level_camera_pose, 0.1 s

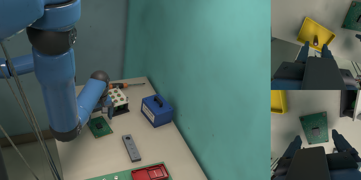R -73 1024 1041, 0 100 0, 87 0 49, 94. L -232 977 1126, 0 100 0, 49 0 -87, 40. Base. Camera 1076, 5 63 78, 100 -9 0
R482756510500600500587500549094 L442744531500600500549500413040 B500500500

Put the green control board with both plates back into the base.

R482758510500600500587500549094
